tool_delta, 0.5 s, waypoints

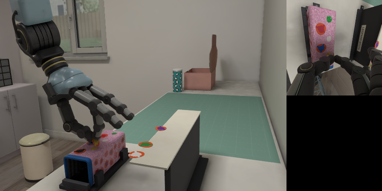R -136 216 569, 46 87 -18, 80 -49 -33, 0, tips 0 -10 175, 30 99 175, 0 7 178, -30 98 175. Camera 341, -1 22 98, 100 4 0

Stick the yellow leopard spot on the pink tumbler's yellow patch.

R499497511541500500500t500506497i500496501m500485493r500496501
